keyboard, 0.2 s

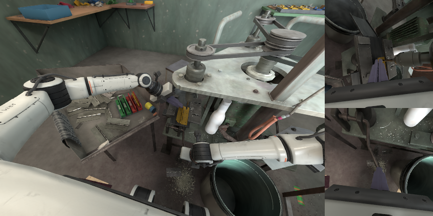R 153 642 207, 6 97 23, 97 0 -26, 0. L 98 468 439, 70 71 8, 71 -68 -19, 1. Head 15 48. Camera 1079, 0 74 67, 100 0 0

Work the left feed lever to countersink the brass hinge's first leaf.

R> r4 s1 L> d1 f1 w11 x1
